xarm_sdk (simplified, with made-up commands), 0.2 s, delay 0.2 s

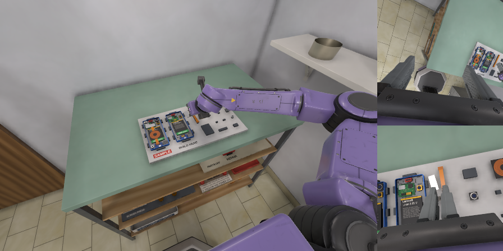R 583 -240 64, 63 0 -78, 0 -100 0, 11. L 507 339 384, 28 -18 -94, 17 -96 23, 94. Base. Head -22 48. Camera 124 -30 530, 62 -25 -74, -37 -93 0
right.set_servo_cartesian([583.3, -240.4, 64.0, 179.9, -38.8, -0.1])
right.set_gripper_position(99)
left.set_servo_cartesian([506.5, 338.8, 384.2, 166.3, -13.7, 13.6])
left.set_gripper_position(850)
base.move(0.0, 0.0, 0.0)
head.move(-22.0, 47.9)

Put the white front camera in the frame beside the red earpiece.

right.set_servo_cartesian([631.5, -160.5, 58.2, 180.1, -39.1, -0.1])
right.set_gripper_position(76)
left.set_servo_cartesian([506.4, 338.9, 384.3, 166.3, -13.6, 13.5])
base.move(-0.1, 0.0, 0.0)
